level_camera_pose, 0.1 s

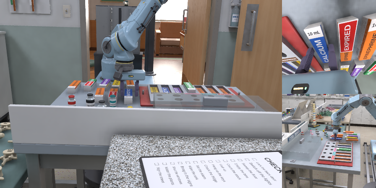R -56 302 975, 0 100 -1, -100 0 -4, 41. Base. Camera 1189, 1 30 95, 100 -3 0
R486575494500600499400500496041 B500500500

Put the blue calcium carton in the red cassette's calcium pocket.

R486575494500600499400500496028
